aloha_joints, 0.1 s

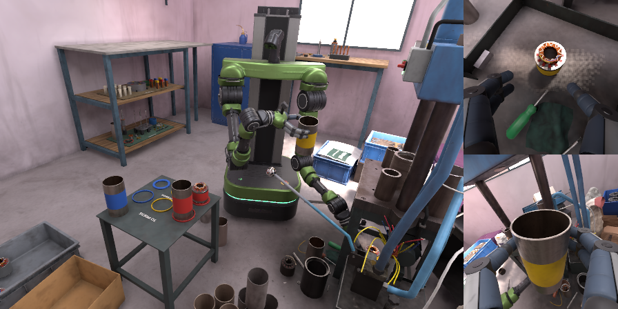R joints -16 39 114 101 -95 80, 494 135 743, 19 97 -18, 94 -23 -24, 70, tips 0 -41 145, 12 46 147, -12 46 146. L joints 27 -4 87 -17 -38 148, 433 516 112, -12 60 -79, 99 3 -12, 85, tips 0 52 145, 12 -51 147, -12 -51 147. Torso joints 10. Base. Camera 1541 -83 1119, -89 -7 -45, -10 99 4
[0.471, -0.072, 1.526, -0.302, -0.667, 2.587, 0.68, 0.000, 0.052, 0.145, 0.012, -0.051, 0.147, -0.012, -0.051, 0.147, -0.275, 0.672, 1.992, 1.763, -1.656, 1.402, 0.56, 0.000, -0.041, 0.145, 0.012, 0.046, 0.147, -0.012, 0.046, 0.146, 0.010, 0.000, 0.000, 0.000]

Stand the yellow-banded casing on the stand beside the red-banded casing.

[0.535, -0.029, 1.402, -0.342, -0.483, 2.681, 0.68, 0.000, 0.052, 0.146, 0.012, -0.051, 0.147, -0.012, -0.051, 0.147, -0.086, 0.587, 2.110, 1.834, -1.702, 1.439, 0.44, 0.000, -0.005, 0.134, 0.012, 0.013, 0.141, -0.012, 0.013, 0.140, 0.010, 0.000, 0.000, 0.000]
